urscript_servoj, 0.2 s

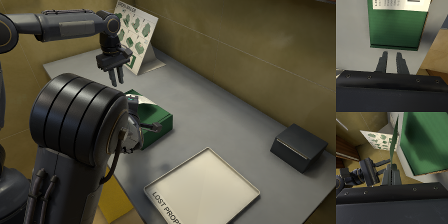R joints -34 36 -7 117 148 41 -69, 497 124 152, 60 78 -19, -31 0 -95, 0. L joints -13 32 -17 69 -11 80 -90, 545 257 147, 0 0 -100, -100 1 0, 20. Torso joints 412. Base. Camera 155 -412 623, 54 54 -65, 70 -71 -1
servoj([-0.5899, 0.6308, -0.1277, 2.0373, 2.5852, 0.7094, -1.2124]) # right
rq_move(254) # right
servoj([-0.2238, 0.5628, -0.2891, 1.1985, -0.1959, 1.3962, -1.5722]) # left
rq_move(208) # left
set_torso([0.412])
set_base([0.000, 0.000, 0.0000])

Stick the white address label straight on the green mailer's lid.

rq_move(255) # right
servoj([-0.2238, 0.5635, -0.2889, 1.1972, -0.1959, 1.3964, -1.5722]) # left
set_base([0.000, 0.000, -0.0003])
